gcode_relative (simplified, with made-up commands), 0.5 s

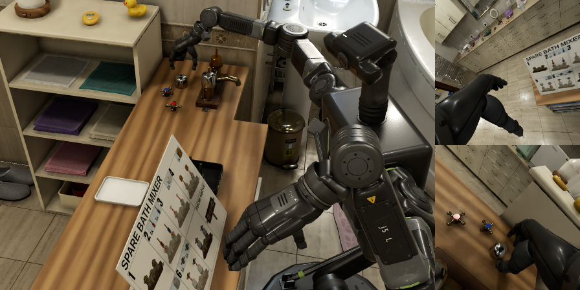R 422 -730 893, 0 1 -100, 98 -17 0, 42, tips 15 8 125, 15 85 125, 6 44 74, -10 40 66, -22 39 59. L 407 392 1215, 0 0 -100, -100 0 0, 96, tips 15 12 123, 21 -106 124, 4 -106 125, -13 -107 122, -28 -104 102. Base. Camera 579 870 1838, -14 -76 -64, -99 16 2

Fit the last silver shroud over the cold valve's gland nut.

T1 G91 G1 X8.7 Y-12.3 Z-23.9 A-0.1 B0.1 C-0.3 S42.2
T2 G91 G1 X0.3 Y0.0 Z-0.1
